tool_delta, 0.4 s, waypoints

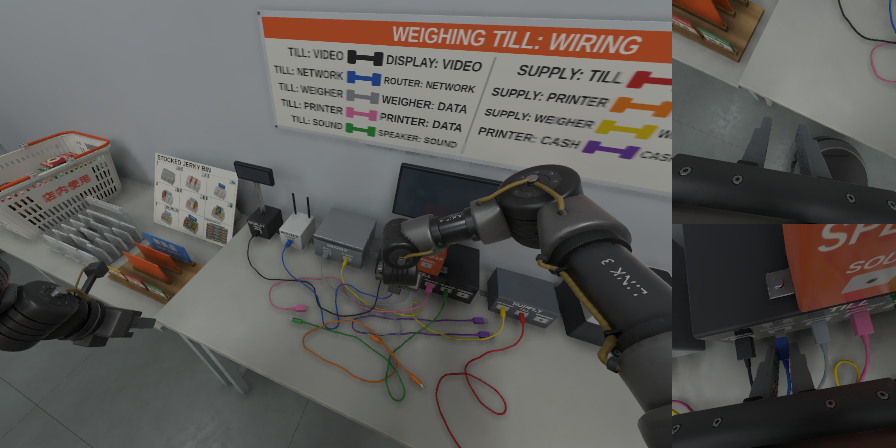R 181 642 455, 19 87 46, 92 0 -38, 14. L -424 536 275, 7 91 41, 99 0 -17, 30. Base. Head 0 42. Camera 686, 0 67 74, 100 0 0

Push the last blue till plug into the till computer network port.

R506501504500500500486 L501500501 B500500499
